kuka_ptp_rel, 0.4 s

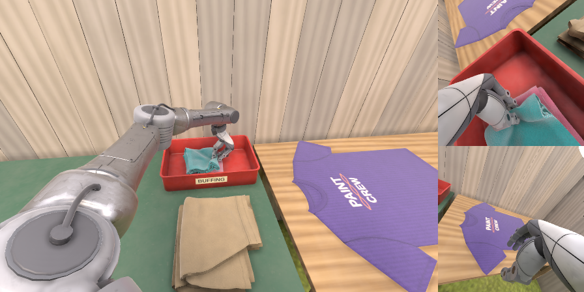R joints 32 67 -22 141 51 -79 57, 557 -255 282, 12 13 -98, 97 19 14, 48, tips 13 19 134, 25 83 136, 6 83 136, -12 83 131. L joints 65 55 -75 51 100 -66 -40, 707 513 55, -31 32 -89, -62 64 45, 7, tips 15 -31 136, 26 -52 135, 7 -55 137, -12 -52 131. Torso joints 743. Base. Head 38 35. Camera 125 54 658, 64 50 -58, 61 -79 0

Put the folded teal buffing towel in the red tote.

R: GRIP(47.6)
L: PTP_REL {A1 1.04, A2 -2.81, A3 -0.27, A4 -3.76, A5 -0.62, A6 -1.49, A7 -0.46}
L: GRIP(0.0)
